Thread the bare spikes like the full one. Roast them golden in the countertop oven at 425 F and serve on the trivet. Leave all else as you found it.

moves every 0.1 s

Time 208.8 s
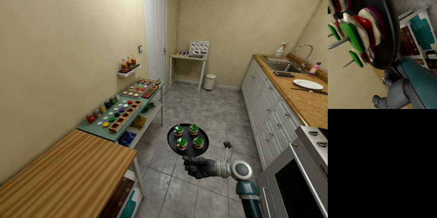C537 R518622321407463504467587536005t515519624i521539571m504539566r490533564l481529564e566638227 E486537

B503486410
B502486409
B503486407
B503486407
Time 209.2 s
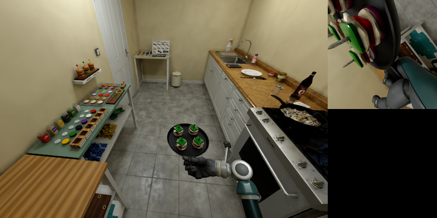C537 R518622321407463504467587536005t515519624i521539571m504539566r490533564l481529564e565638229 E486537

B503486407
B502486408
B503486408
B503486408
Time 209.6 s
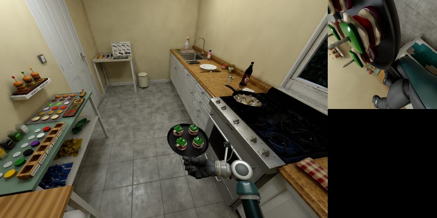C537 R518622321407463504467587536005t515519624i521539571m504539566r490533564l481529564e565638229 E486537

B503486409
B502486410
B502486411
B503487412
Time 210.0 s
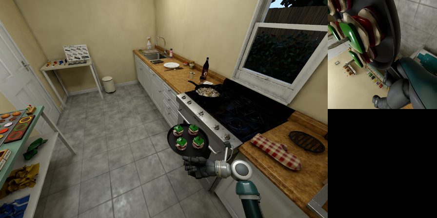C537 R518622321407463504467587536005t515519624i521539571m504539566r490533564l481529564e565638229 E486537

B503487414
B503487417
B502487419
B502488421
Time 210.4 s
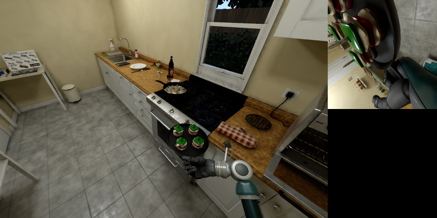C537 R518622321407463504467587536005t515519624i521539571m504539566r490533564l481529564e565638229 E486537

B502489423
B503489426
B503489429
R498496499506500498500 B502490433
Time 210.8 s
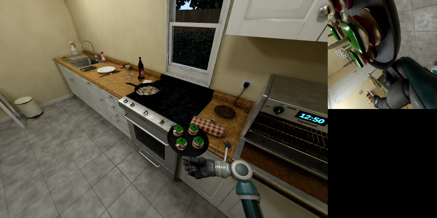C537 R518622321407463504467587536005t515519624i521539571m504539566r490533564l481529564e565638229 E486537

B502490436
B502491439
B502491442
B502492446
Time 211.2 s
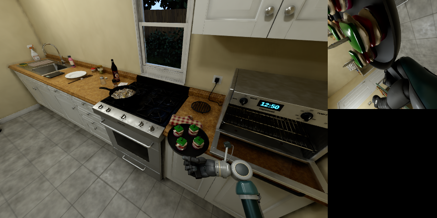C537 R518622321407463504467587536005t515519624i521539571m504539566r490533564l481529564e565638228 E486537

B502493451
B502493455
B501494459
B501494462
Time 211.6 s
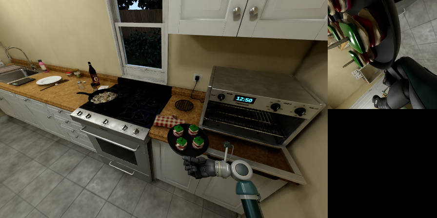C537 R518622321407463504467587536005t515519624i521539571m504539566r490533564l481529564e566638227 E486537

B501495467
B501496471
R498497499506500497500 B501497476
B501497481
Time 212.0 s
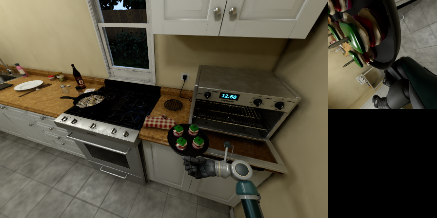C537 R518622321407463505467587536005t515519624i521539571m504539566r490533564l481529564e566638228 E486537

B501497486
B501498490
B500499494
R498496498 B502501495
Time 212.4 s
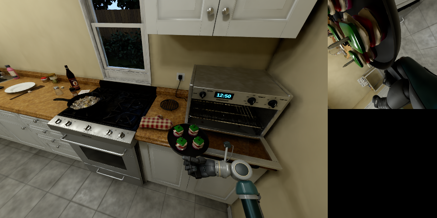C537 R518622321407463505467587536005t515519624i521539571m504539566r490533564l481529564e566638227 E486537

B508505488
B519510474
B529514458
B539517445
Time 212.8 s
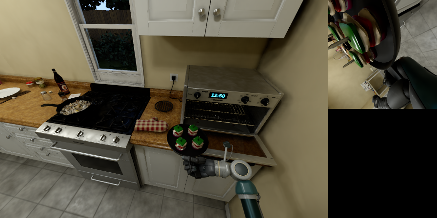C537 R518622322407463504467587536005t515519624i521539571m504539566r490533564l481529564e567638228 E486537

B546520435
B551523428
B554524423
B555524421
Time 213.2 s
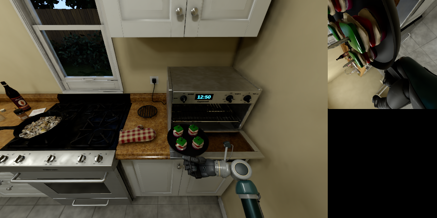C537 R518622322407464504467587536005t515519624i521539571m504539566r490533564l481529564e566638228 E486537

B555523422
B552522426
B547520433
B540518442
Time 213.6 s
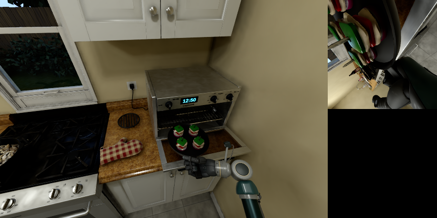C537 R519622321407464505468588536005t515519624i521539571m504539566r490533564l481529564e568637227 E486537

B532515453
B523511466
B513506481
hold
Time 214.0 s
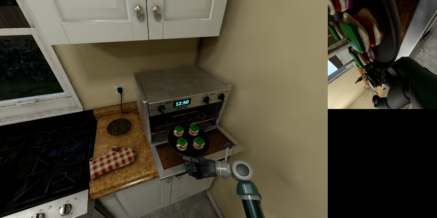C537 R519622321407463505467587536005t515519624i521539571m504539566r490533564l481529564e567637226 E486537

hold
hold
hold
hold
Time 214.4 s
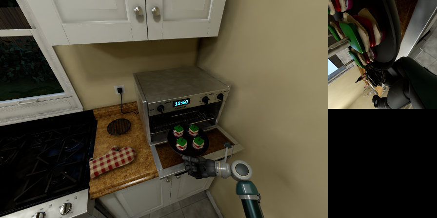C537 R518622321407463504467587536005t515519624i521539571m504539566r490533564l481529564e566638228 E486537

hold
hold
hold
hold
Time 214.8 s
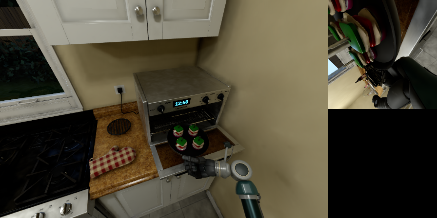C537 R518622321407463504467587536005t515519624i521539571m504539566r490533564l481529564e566638227 E486537

R493499511
R487501525506500497500
R483503538
R482503541505501496500
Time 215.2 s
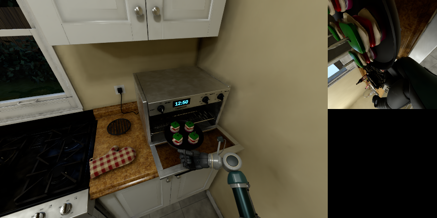C537 R514624333407463505467587536005t515519624i521539571m504539566r490533564l481529564e565639236 E486537

R482503542
R484503541
R487502541
R490502540505500496500
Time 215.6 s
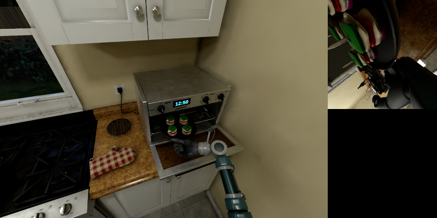C537 R509627350407464505468588535005t515519624i521539571m504539566r490533564l481529564e562639253 E486537

R493501540
R495501539
R496500537
R496500533505500497500
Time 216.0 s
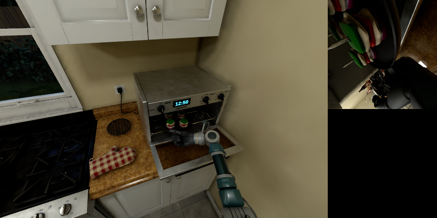C537 R507629366407464506468588534005t515519624i521539571m504539566r490533564l481529564e559635268 E486537

R496500528
R496500523505500497500
R496500521505500497500
R497500519504500497500
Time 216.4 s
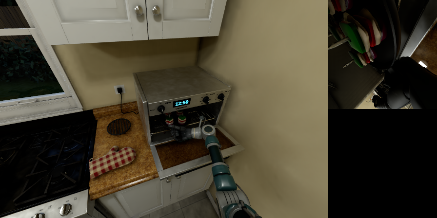C537 R507632377407464506468589532005t515519624i521539571m504539566r490533564l481529564e556630279 E486537

R497501515504500497500
R497500509503499497500
R498499503502499497500
R498499500501499498500
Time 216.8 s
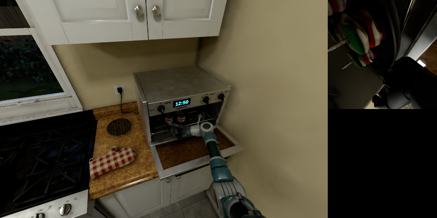C537 R506633381407464505467590529005t515519624i520538570m504539566r490534563l481529563e555627285 E486537

R498500499499498498500
R498501499498498498500m502502498r501502496
R499501499498498498500i500499496m503502497r502502495
R499502499498498498500i500499495m503502496r503502494
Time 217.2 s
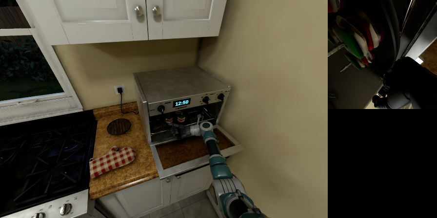C537 R506634381407464504466591524004t515519624i520538568m506539565r491534561l481529563e555626288 E486537

R499500499497498498500m503503496r502502494
R499500500496498498500i500500496
R499500500496498498500i500500496m500503498r499503497
R499501500495499498500
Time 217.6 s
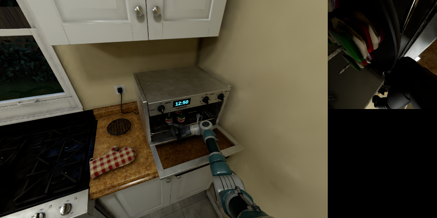C537 R506634382407464503466592519005t515519624i520538565m508539563r492535559l482530563e555624290 E486537

R499501500494499498500
R499500500495499498500
R500500499496499498500
hold
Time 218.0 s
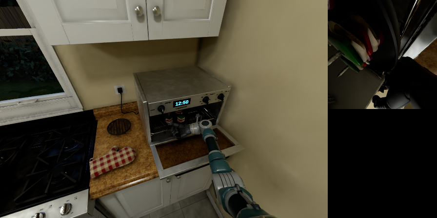C537 R506635382407464503465593514005t514519624i520538564m507540564r492536559l482530563e555622292 E486537

hold
Ri500500498m498501501r497503500l501500499
Ri500498503m499499506r499499506l500500506
Ri501498505m500500508r500500508l500502508
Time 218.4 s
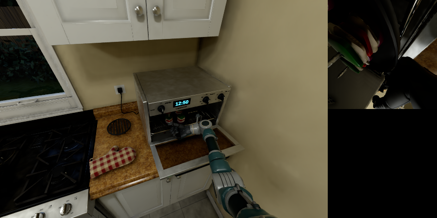C537 R506635382407465503465593513004t514519624i521537565m505539567r490536562l481530566e555622292 E486537

Ri501499506m502501508r501501508l501503508
Ri501500507m502502509r501501508l501504509
Ri501500506m501501508r500502508l500504508
Ri500498504r500500507l499505508
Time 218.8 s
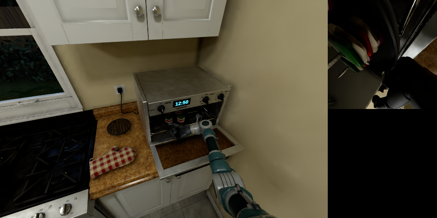C537 R506635382407465504465593513005t515519624i522537574m507540578r491537573l481534577e555622292 E486537

Ri499496501m499499505r500499505l499503507
Ri498494498m499498504r500498504l500500504
Ri497494498r500498504l501498502
Ri496494498m500498504r500498504l502498502
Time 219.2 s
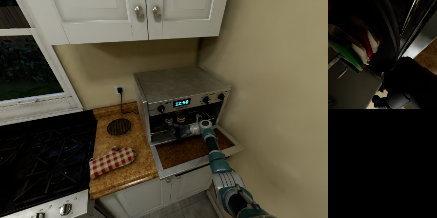C537 R506635382406465504466593512000t515519624i520531575m506538583r491535578l480535583e555622292 E486537

Rm500498504r500499504l501499502
Ri499496500m500499504r500499504l501500503
Ri502498503m500499504r500499504l501500503
R499497499i503500506m500499504r500499504l501500503
Ri503502508m500499504r500499504l500501503
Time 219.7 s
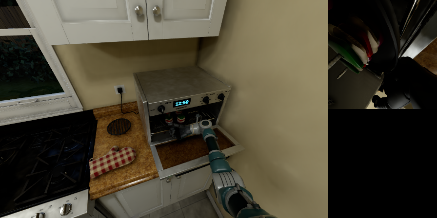C537 R506635382406465503465593512000t515519624i520529580m506536589r491533584l480534587e555622292 E486537

Ri502503509m500499505r500500504l500501504
Ri501503507m500500504r500500505
R499498497i500500505m500500505r500500505l500501503
R499500487i498497501m500500505r500500504l500502504
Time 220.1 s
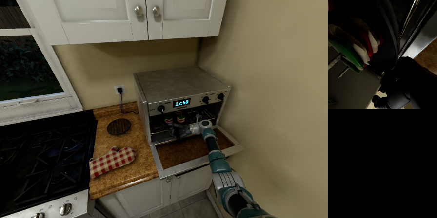C537 R506635382406465504466593513000t515519624i522532590m506536595r491533590l478535592e555622292 E486537

R500502476500500499500i497494498r500500504
R501502463i497494498m500500505r500500504l501502504
R502501456i496494498m499501505r500500504l501503504
R503500453i498496500m499501505r500500504l500503504
